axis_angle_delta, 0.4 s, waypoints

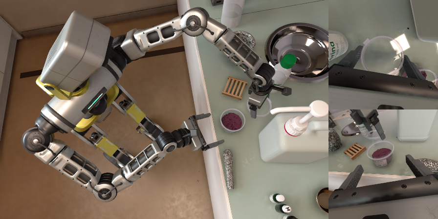R 487 215 71, 46 80 -39, 87 -50 0, 109. L 580 417 45, 24 -1 -97, 4 -100 2, 99. Camera 586 -51 968, -32 22 -92, 77 62 -12

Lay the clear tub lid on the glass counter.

right position: 0.0 0.0 0.0; rotation: -0.48 0.49 0.72 0.6
left position: -0.5 0.3 -2.9; rotation: 0.70 0.54 0.47 1.4; gripper: 7.7
